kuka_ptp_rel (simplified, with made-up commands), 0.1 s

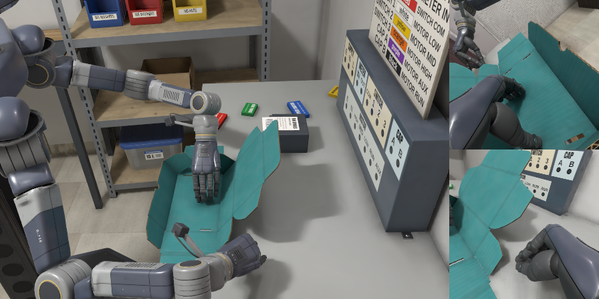R joints 75 45 -45 73 86 -81 -32, 500 -398 838, 12 54 -84, 95 20 26, 0, tips 14 39 125, 21 49 125, 4 50 125, -12 51 122, -28 90 109. L joints -1 68 -68 58 91 -74 -58, 474 -130 819, 0 0 -100, 31 95 0, 82, tips 15 2 125, 21 -95 126, 4 -95 125, -12 -96 122, -28 -96 106. Torso joints 485. Base. Camera 340 -991 1614, 18 77 -61, 96 -26 -4

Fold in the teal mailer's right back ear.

R: SET_thumb({thumb_x 0.6, thumb_y 0.3, thumb_z -1.0})
L: PTP_REL {A1 -0.07, A2 -0.18, A3 -0.02, A4 -0.16, A5 -0.09, A6 0.14, A7 -0.17}
L: GRIP(82.0)
